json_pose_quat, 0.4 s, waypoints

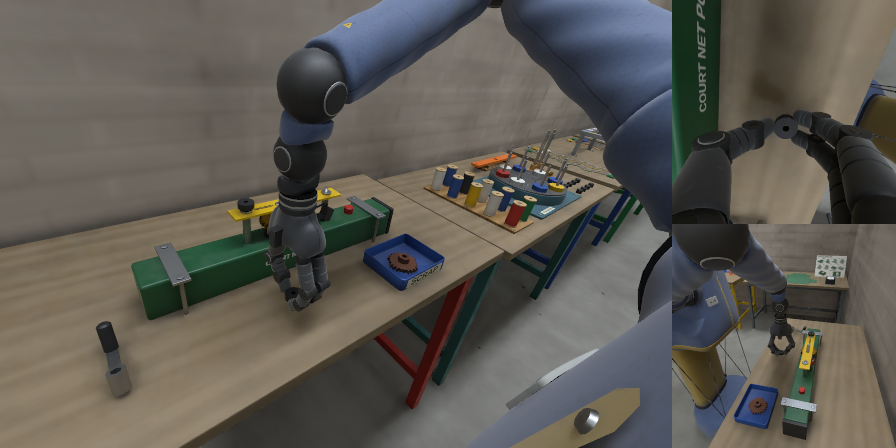R 531 -78 52, 0 0 -100, -99 -16 0, 21, tips 0 -22 175, 15 21 177, -15 21 177. Camera 152 163 472, 65 -56 -51, -60 -79 11
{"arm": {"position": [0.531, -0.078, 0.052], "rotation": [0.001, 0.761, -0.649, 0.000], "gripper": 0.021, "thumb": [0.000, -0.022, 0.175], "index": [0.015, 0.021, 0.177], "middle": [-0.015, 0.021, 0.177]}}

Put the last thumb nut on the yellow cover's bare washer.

{"arm": {"position": [0.536, -0.085, 0.144], "rotation": [0.001, 0.937, -0.350, 0.001], "gripper": 0.006, "thumb": [0.000, -0.008, 0.169], "index": [0.015, 0.009, 0.173], "middle": [-0.015, 0.008, 0.173]}}
